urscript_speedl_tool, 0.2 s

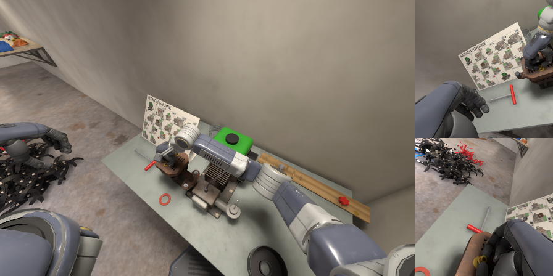R -185 531 338, -11 98 -14, -80 0 60, 2, tips 17 33 107, 18 57 109, 7 44 67, -10 41 60, -21 40 54. L -411 310 218, 1 100 0, -25 0 -97, 35, tips 15 -22 124, 21 -72 126, 4 -72 125, -13 -73 121, -28 -74 110. Base. Head 5 47. Camera 722, 0 73 68, 100 0 0

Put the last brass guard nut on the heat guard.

speedl(in_tool([-0.004, 0.000, 0.019, 0.00, 0.00, 0.00]), a=5) # right
rq_move(254) # right
set_thumb([0.000, 0.000, 0.000]) # right
set_index([0.000, 0.000, 0.000]) # right
set_middle([0.000, 0.000, 0.000]) # right
set_ring([0.000, 0.000, 0.000]) # right
set_little([0.000, 0.000, 0.000]) # right
speedl(in_tool([0.000, 0.000, 0.000, 0.00, 0.00, 0.00]), a=5) # left
rq_move(161) # left
set_thumb([0.000, 0.000, 0.000]) # left
set_index([0.000, 0.000, 0.000]) # left
set_middle([0.000, 0.000, 0.000]) # left
set_ring([0.000, 0.000, 0.000]) # left
set_little([0.000, 0.000, 0.000]) # left
set_base([0.000, 0.000, 0.00])
set_head([0.00, 0.00])
